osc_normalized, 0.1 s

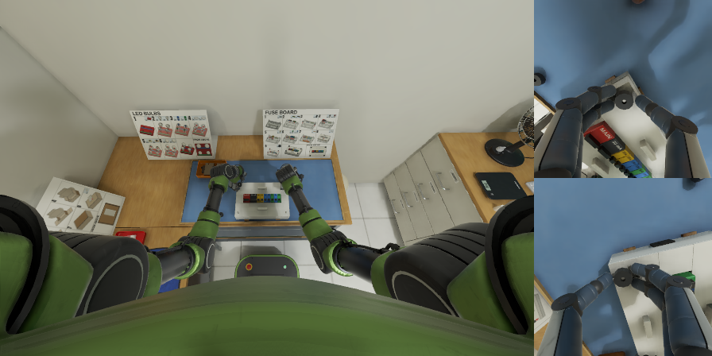R 537 -96 92, -2 -1 -100, -99 14 1, 24, tips 0 -23 145, 12 19 147, -12 18 147. L 534 149 91, -2 1 -100, 81 -59 -2, 27, tips 0 26 145, 12 -18 147, -12 -19 146. Base. Head 0 63. Camera 97 -3 1027, 45 0 -89, 0 -100 0

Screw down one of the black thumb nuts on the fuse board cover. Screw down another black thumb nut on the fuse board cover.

[0.000, 0.000, 0.000, 0.000, 0.000, 0.000, 0.82, 0.000, 0.062, -0.022, 0.000, -0.028, -0.018, 0.000, -0.032, -0.019, 0.000, 0.003, 0.000, 0.000, 0.000, 0.000, 0.94, 0.000, -0.082, -0.034, 0.000, 0.053, -0.025, 0.000, 0.047, -0.022, 0.000, 0.000, 0.000, 0.000, 0.000]
